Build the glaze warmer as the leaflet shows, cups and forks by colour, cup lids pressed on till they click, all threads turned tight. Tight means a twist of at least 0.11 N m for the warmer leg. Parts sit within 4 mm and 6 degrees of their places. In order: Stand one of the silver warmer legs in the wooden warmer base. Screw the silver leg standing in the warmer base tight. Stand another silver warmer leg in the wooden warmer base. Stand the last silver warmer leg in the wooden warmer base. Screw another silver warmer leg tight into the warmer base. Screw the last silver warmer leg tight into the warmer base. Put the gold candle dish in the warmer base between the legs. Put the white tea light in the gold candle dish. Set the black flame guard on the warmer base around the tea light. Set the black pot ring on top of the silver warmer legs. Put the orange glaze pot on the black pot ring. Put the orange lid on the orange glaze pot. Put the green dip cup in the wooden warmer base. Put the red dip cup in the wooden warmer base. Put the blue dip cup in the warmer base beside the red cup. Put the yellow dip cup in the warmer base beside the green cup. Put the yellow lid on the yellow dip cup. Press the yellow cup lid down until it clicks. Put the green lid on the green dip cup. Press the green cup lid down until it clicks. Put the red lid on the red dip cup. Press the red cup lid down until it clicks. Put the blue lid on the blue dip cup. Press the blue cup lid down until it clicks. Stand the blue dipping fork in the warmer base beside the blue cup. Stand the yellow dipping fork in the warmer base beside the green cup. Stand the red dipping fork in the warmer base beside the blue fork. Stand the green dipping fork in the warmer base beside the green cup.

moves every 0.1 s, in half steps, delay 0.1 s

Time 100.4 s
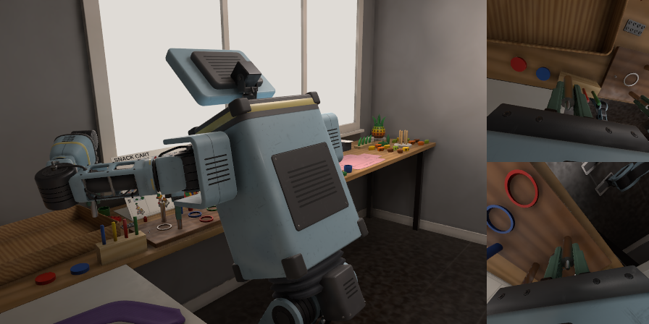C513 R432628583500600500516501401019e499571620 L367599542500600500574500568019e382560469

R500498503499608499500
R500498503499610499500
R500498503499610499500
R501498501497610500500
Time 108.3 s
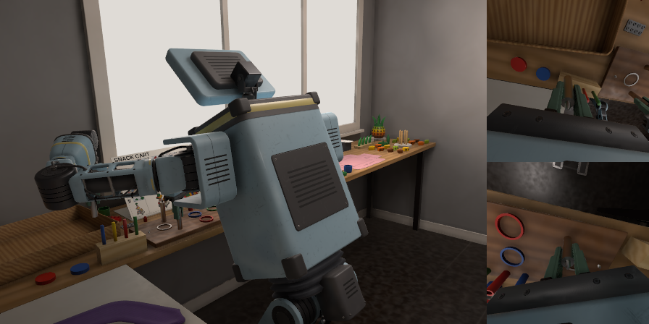C513 R432628583499600501455501411019e500572620 L367599542500600500574500568019e382560469

R500498503496608499500
R500498503499610499500
R500498503499610499500
R501498501499610499500
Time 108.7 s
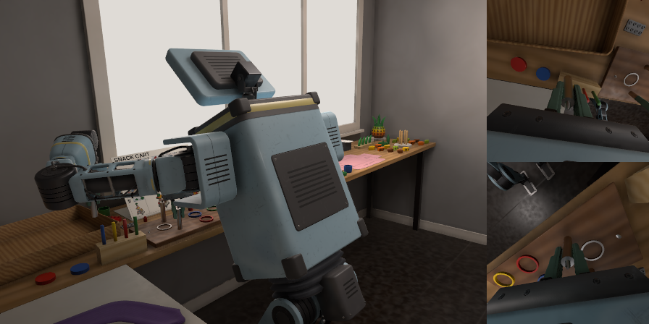C513 R432628583500600500404500473019e500576620 L367599542500600500574500568019e382560469

R501498501499608499500
R501498501499608499500
R501498501499608499500
R501498501499584499500
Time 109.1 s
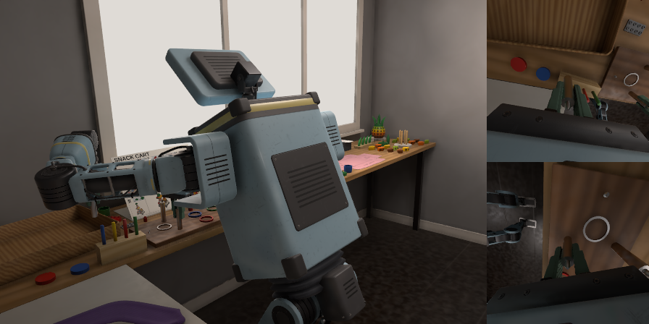C513 R432628583500600500415500552019e501579619 L367599542500600500574500568019e382560469

R501498501499540499500
hold
R501498501500502500500
hold
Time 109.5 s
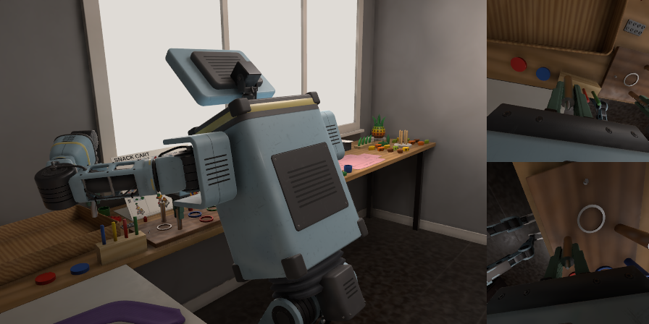C513 R432628583500600500432500574019e501581618 L367599542500600500574500568019e382560469

hold
R500498503500498500510
R500498503499498499508
hold
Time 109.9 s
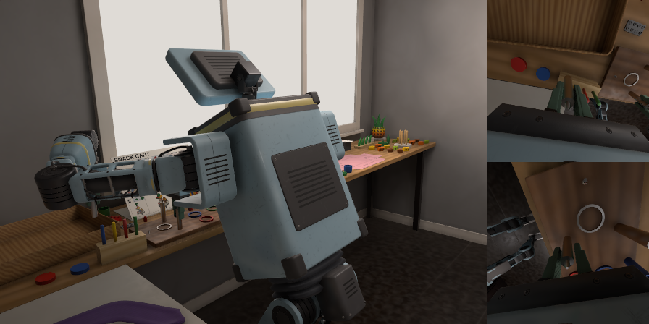C513 R432628583500600500433500574028e501581618 L367599542500600500574500568019e382560469

R501500499
R501500499501476501500
R500500500501432501500
R499500501500402500500
